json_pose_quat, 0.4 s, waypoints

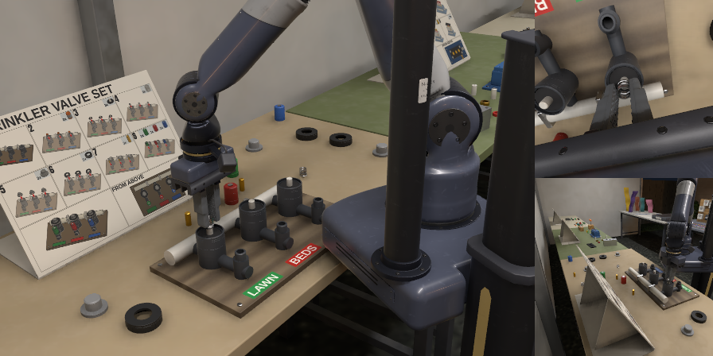R 218 363 107, 0 0 -100, -45 89 0, 17. Base. Camera -694 640 646, 82 -36 -44, -42 -91 -5
{"arm": {"position": [0.218, 0.363, 0.107], "rotation": [0.002, -0.232, 0.973, 0.000], "gripper": 0.017}, "base": [0.000, 0.000, 0.000]}

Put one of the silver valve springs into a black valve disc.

{"arm": {"position": [0.217, 0.363, 0.099], "rotation": [0.002, -0.232, 0.973, 0.001], "gripper": 0.013}}
